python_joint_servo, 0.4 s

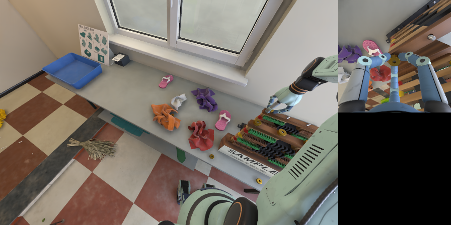R joints 30 31 84 4 58 143, 476 -279 250, -1 0 -100, -100 -8 1, 22, tips 0 -19 146, 16 9 146, -18 9 147. Torso joints 277. Base. Camera 42 220 774, 54 8 -84, 14 -99 0
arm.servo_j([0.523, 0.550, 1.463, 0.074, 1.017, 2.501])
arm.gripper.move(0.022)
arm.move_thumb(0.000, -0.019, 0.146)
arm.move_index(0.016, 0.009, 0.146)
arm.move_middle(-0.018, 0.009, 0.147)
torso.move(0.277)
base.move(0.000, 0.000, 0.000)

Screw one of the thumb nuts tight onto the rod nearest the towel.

arm.servo_j([0.524, 0.550, 1.459, 0.075, 1.021, 2.908])
arm.gripper.move(0.025)
arm.move_thumb(0.000, -0.022, 0.146)
arm.move_index(0.018, 0.010, 0.146)
arm.move_middle(-0.020, 0.010, 0.147)
